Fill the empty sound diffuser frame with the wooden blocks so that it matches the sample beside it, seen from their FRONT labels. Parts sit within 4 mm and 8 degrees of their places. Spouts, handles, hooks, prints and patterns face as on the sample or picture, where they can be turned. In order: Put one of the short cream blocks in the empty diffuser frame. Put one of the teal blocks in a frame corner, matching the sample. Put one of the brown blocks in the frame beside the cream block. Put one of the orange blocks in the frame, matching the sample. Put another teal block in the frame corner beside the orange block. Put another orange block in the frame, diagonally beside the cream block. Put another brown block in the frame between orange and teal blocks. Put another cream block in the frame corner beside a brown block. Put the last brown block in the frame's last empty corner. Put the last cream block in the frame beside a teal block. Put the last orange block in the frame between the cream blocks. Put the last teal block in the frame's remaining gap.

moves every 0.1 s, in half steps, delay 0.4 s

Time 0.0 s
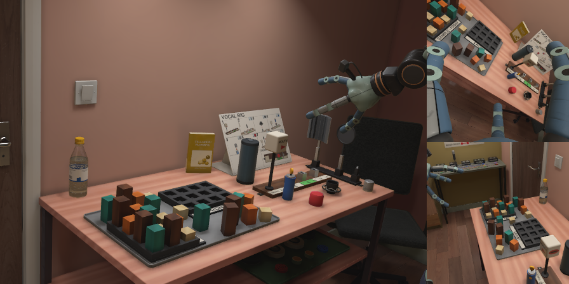C516 R581559563440557557563489577142t500418647i571541647m429541647e671478475

hold
B503501500
B512504500
B525508500
B537512500
B547515500
B553518500
B558519500
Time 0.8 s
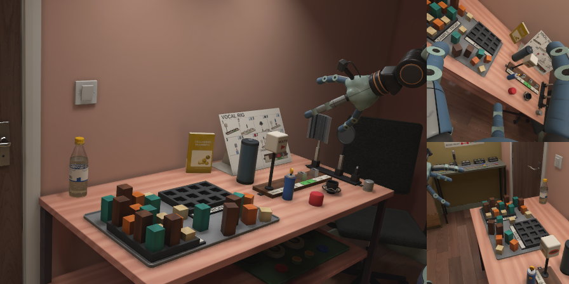C516 R579558564440556557563490577142t500418647i571541647m429541647e669478475

B559519500
B559519500
B554518501
B548516501
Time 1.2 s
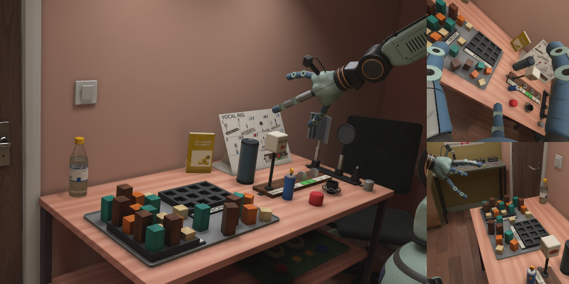C516 R554559572440557557563489577142t500418647i571541647m429541647e643478484

B539513500
B530510500
B517506500
hold
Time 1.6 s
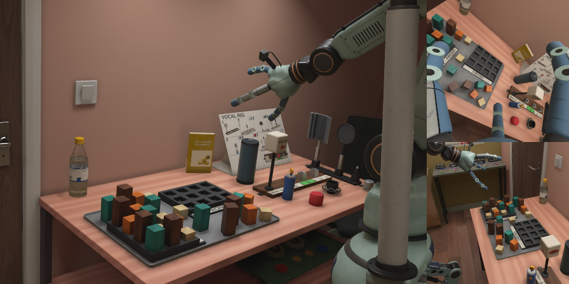C516 R531559579440557557563489577142t500418647i571541647m429541647e624478490

hold
hold
hold
hold
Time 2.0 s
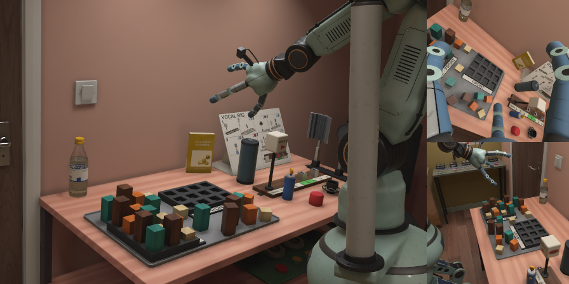C516 R520559583440557557563489577142t500418647i571541647m429541647e610478495

hold
hold
R501504503501500498500t500508500i493496500m507496500
R504510508500500494500t500512500i490494500m510494500
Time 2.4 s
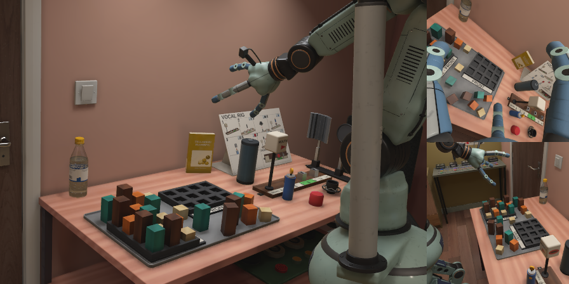C516 R521559582440557557563489577142t500418647i571541647m429541647e611478494

R507518515500500487500t500511500i490495500m510495500
R512524521502498484500t500508499i491495499m509495499
R514534526502498477500t500506500i491495500m509495500
R517540529501498475500t500505500i491494500m509494500
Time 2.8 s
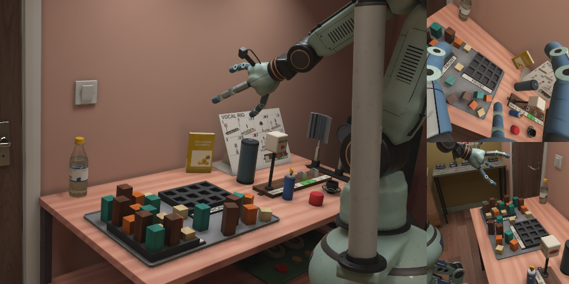C516 R521560583441557557563489577138t500423647i567538647m433538647e610478495

R521542531501496473500t500506500i490494500m510494500
R523542530499496472500t500507500i490494500m510494500
R524542528497494473500t500508500i490494500m510494500
R525542526496494475500t500508500i490494500m510494500
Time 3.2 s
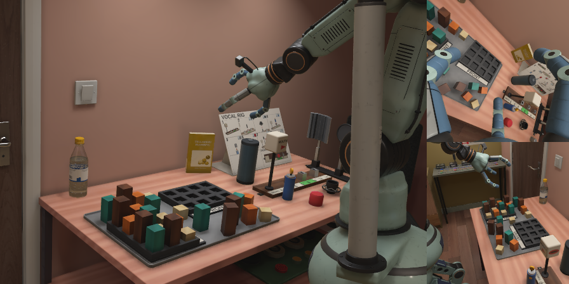C516 R524566587449565557560479578112t500434647i554532647m446532647e605477498

R524542523494492476500t500508500i490494500m510494500
R526542522494492476500t500508500i489494500m511494500
R527542520492492476500t500508500i495498500m505498500
R526542518492492476500t500511500i495497500m505497500
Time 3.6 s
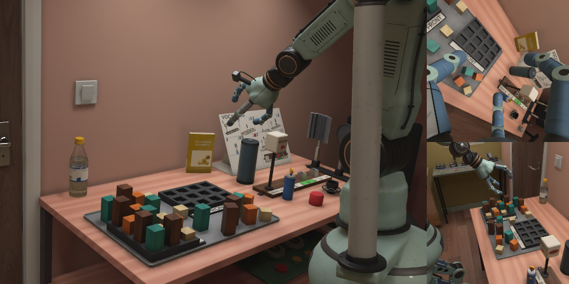C516 R529576593461574554551468580088t500443647i543524647m457524647e597476505

R526544516491490478500t500512500
R526542516490488480500t500502500i495497499m505497499
R528542512490488480500t500508498i487492496m513492496
R528542510490490480500t500503499i497498499m503498499
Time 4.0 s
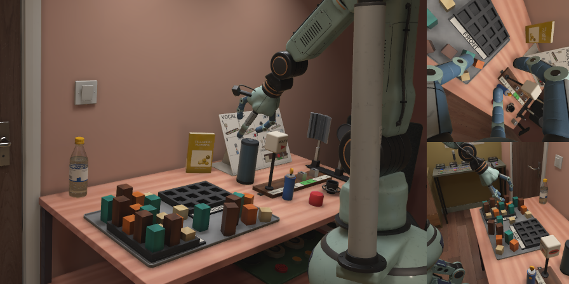C516 R535585597472583548540465585066t500453647i533519647m467519647e590476513

R526542509488488481500t500510498i493496498m507496498
R527542508487488483500t500501501i507504502m493504502
R525542507486488485500
R527540503486488486500
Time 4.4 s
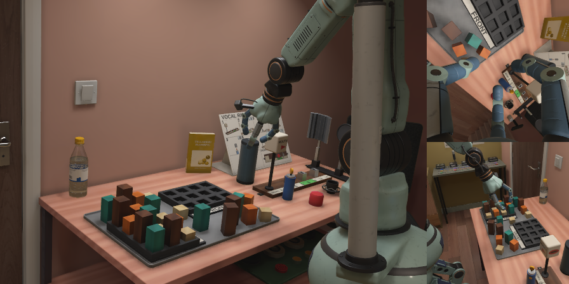C516 R541595600482590539527466590046t500463646i524514645m476514645e584477521

R527540503486486486500
R525540502485486488500
R526540499483486490500
R524540498483486490500
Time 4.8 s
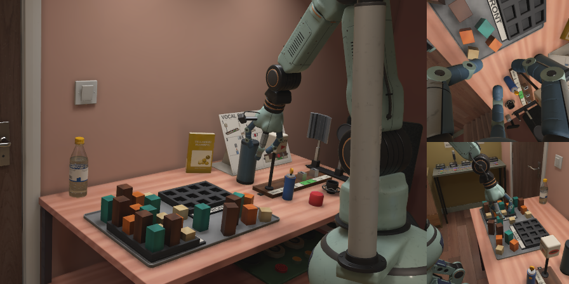C516 R547604601490595528515473595051t500466646i528516646m472516646e579480530

R522538497484486492500
R523536495483486494500
R521532495485488495500
R516528497489490496500
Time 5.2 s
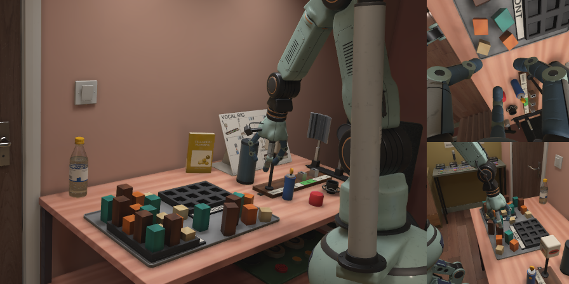C516 R553613601496599515502485599053t500465647i530517647m470517647e575483539

R510518497492492499500
R507510498494496500500
R503504499498498499500
hold
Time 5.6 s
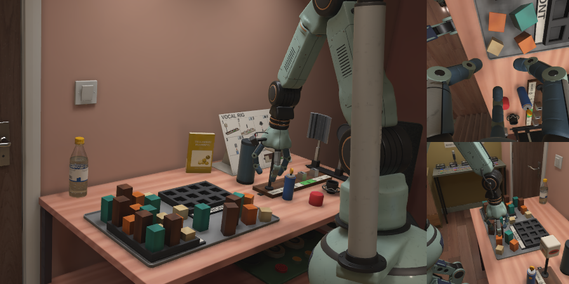C516 R557621599500600503492497600053t500465647i530517647m470517647e573487548

hold
hold
R500534500t500501500i498499500m502499500
R498570499i499500500m501500500
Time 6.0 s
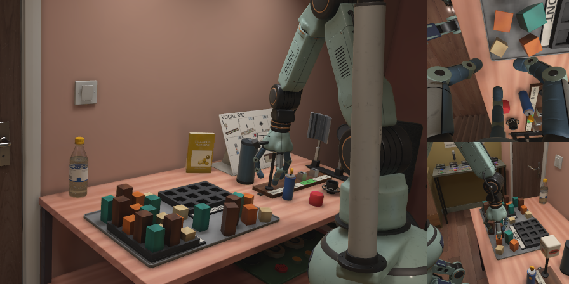C516 R559623599500600500489500599053t500465647i530517647m470517647e573489551

R496588499
R495590496
R497574497
R498558499500500500500
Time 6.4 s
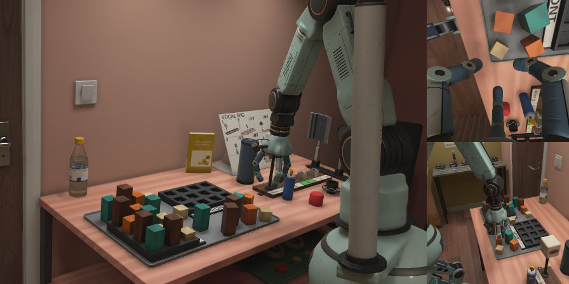C516 R559628599500600500489500599052t500466647i529517647m471517647e572490553

R498540499t500504499i495497499m505497499
R498528499t500505500i496497500m504497500
R500514500t500504500i498499500m502499500
R500506500t500504499i494497498m506497498
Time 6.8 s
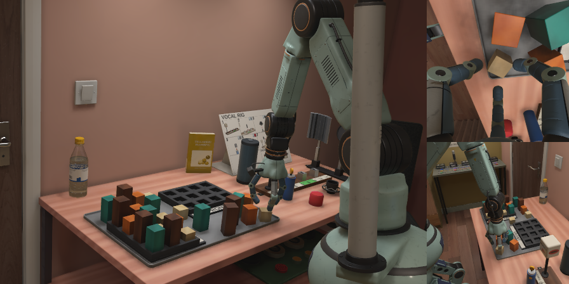C516 R558645599500600500489500599051t500466647i529517647m471517647e566501566

Rt500504500i496498500m504498500
R500502500
Rt500503501i502501501m498501501
Rt500504500
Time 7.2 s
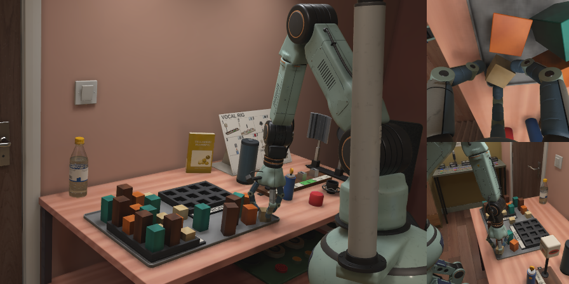C516 R557650598500600500488500599043t500471646i526515646m474515646e563506570

Rt500503499i494497498m506497498
Rt500508497i486492495m514492495
Rt500511495i481490492m519490492
R500496500
R500474500
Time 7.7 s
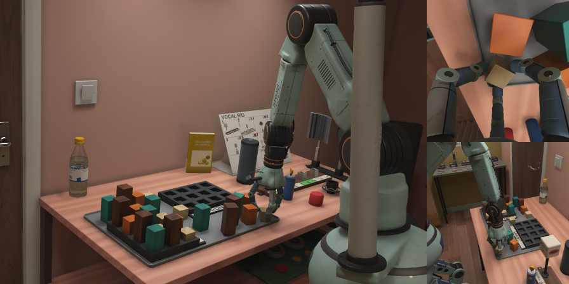C516 R557651598500600500489500599038t500477646i525514647m475514647e563506570

R497450501
R490434503500498500500t500509496
R478428507500494500500
R457436514498486499500
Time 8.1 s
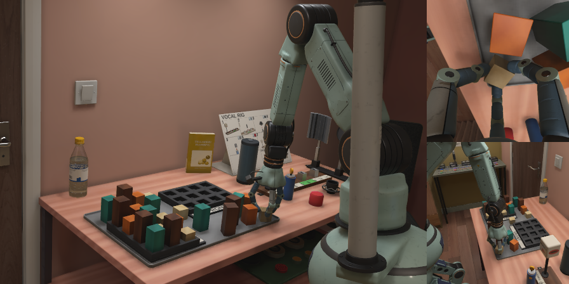C516 R557650598500600500489500599032t500479645i523511646m477511646e563506570

R437448522498480499500
R420466529500474500500
R405480534500470500500
R401496535500468500500
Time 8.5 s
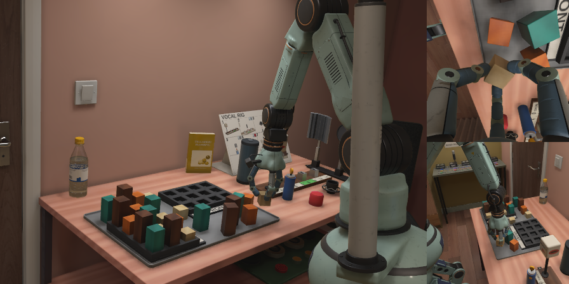C516 R554636600500600500485500599032t500479645i523511646m477511646e566497562

R398508536499468502500
R398520536499468502500
R398528536501468503500
R402534535501470503500
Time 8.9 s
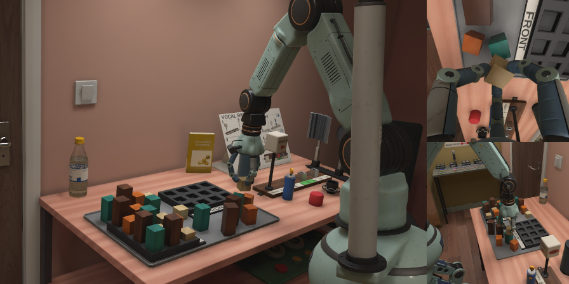C516 R536629606501600500466501594032t500479645i523511646m477511646e562498559

R412536532501472503500
R430534524501478503500
R450532516500484500500
R471524511500490500500
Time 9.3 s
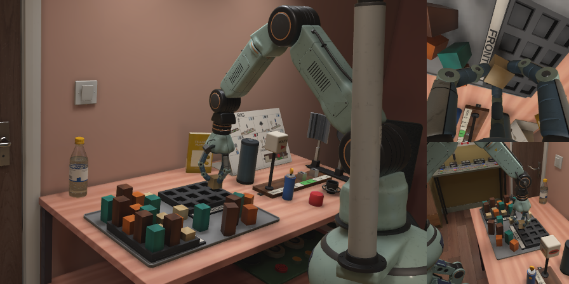C516 R514634614501600499444501583032t500479645i523511646m477511646e551508564

R489518507501496503500i482494493m518493493
R497510501
hold
R500500500
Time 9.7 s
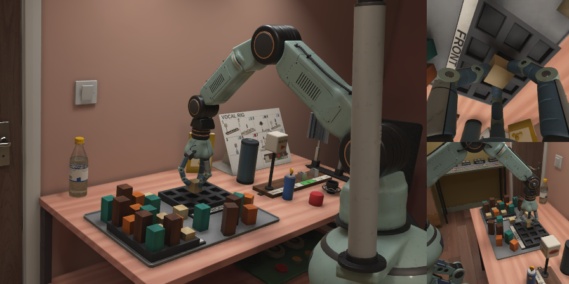C516 R499641619501600499432502573032t500479645i523511646m477511646e542523569

hold
hold
hold
R502502501502500501500
R501506503504500501500
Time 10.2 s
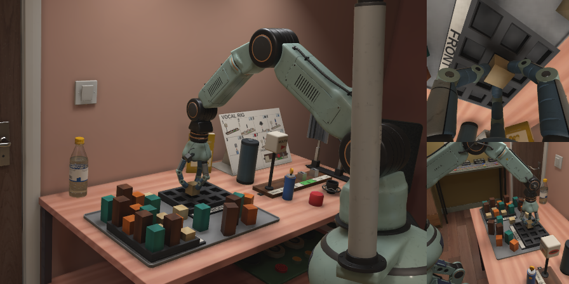C516 R499643620500600499431500573032t500479645i522512646m477511646e541523570

R501508503504500501500
R502510501
R502512501502500501500
R500512500t500508497i482493492m519494492
R500512500
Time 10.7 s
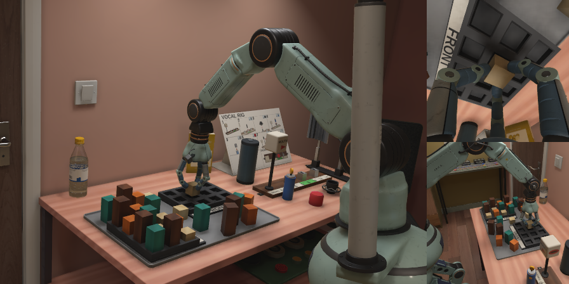C516 R499643620499600501432498573032t500479645i522512646m477511646e542523570

R500512500
R500512500
R500510500
R500510500
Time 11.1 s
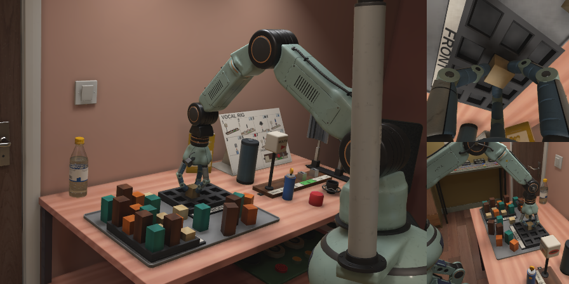C516 R499646620499600502432497573032t500479645i522512646m478512646e541524570

hold
R500502500
hold
hold
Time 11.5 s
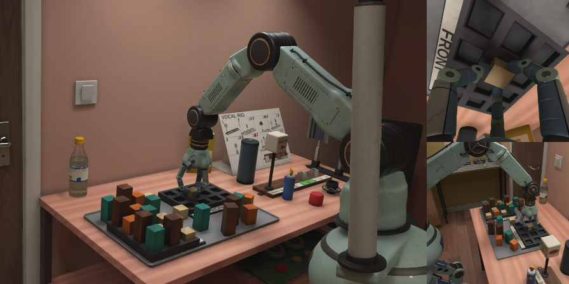C516 R499649620499600502432497573032t500479645i523512646m478512646e541526571

Rt500505498i488495495m513495495
R500498500t500501499i497499499m503499499
Rt500498500i501501500m499501500
R500494500t500497500i503502500m497502500
R500478500t500493500i504503500m496503500
R501462498t500496501i501502500m499501500
R503460486t500493501i503503500m496503500
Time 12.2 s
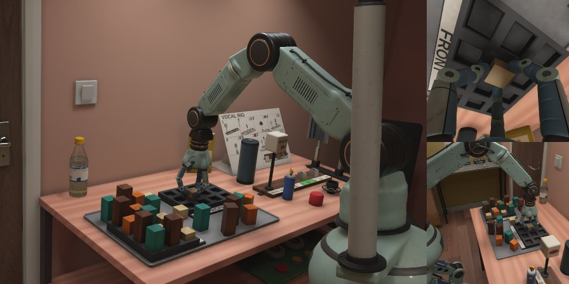C516 R499649620499600502432497573033t500479645i524512646m477512646e540526571

R504464470t500494501m497502500
R508468448499500497500
R512472430m499501500
R516476421498500499500t500499500
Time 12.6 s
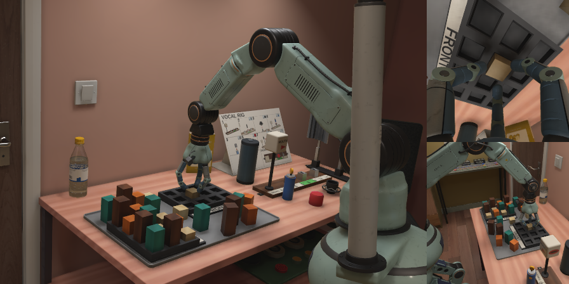C516 R500643620499600502432497573042t500473646i526515646m474514647e542523569

R514480418
R514484420496502499500
R514486420
R516490421
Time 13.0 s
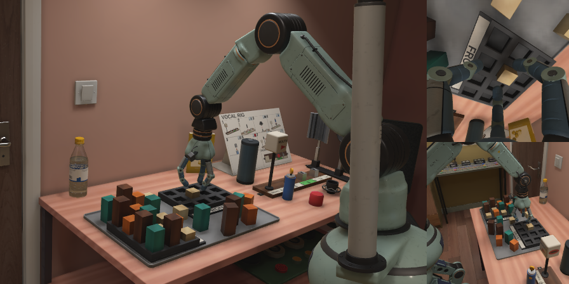C516 R502637607499600502432498573050t500467646i529516646m471516647e544514563

R516494421498500499500
R514500426
R510502436496500499500
R507508458
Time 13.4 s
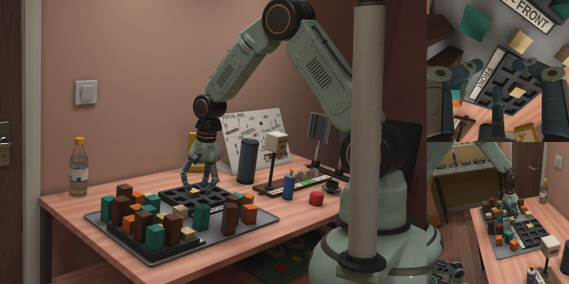C516 R505633587500600501432499573050t500467646i529516646m471517647e546502551

R502512482
R501510496
hold
hold
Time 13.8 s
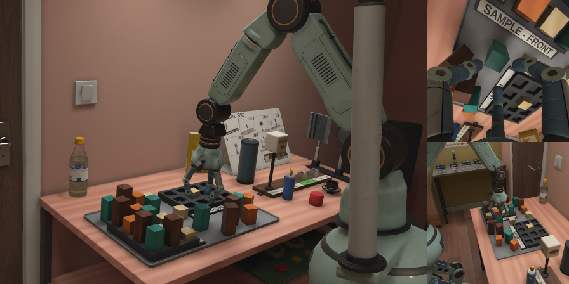C516 R508633574500600500432500573050t500467646i529516646m471517647e547499546

hold
R500512500
R499524502m501500500
R499528502t500503500i495497499m505497499
R500524500t500504500i496498500m504498500
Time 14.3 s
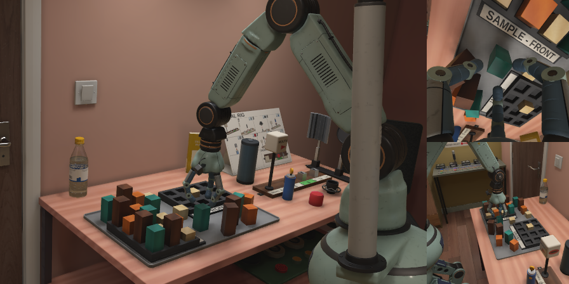C516 R508635573500600499432501573050t500467646i529516646m471517647e546500546

R500514500i498499500m502499500
R500506500t500505499i494497499m506497499
R500504500t500504500i497498500m504498500
Rt500504500i497498500m504498500
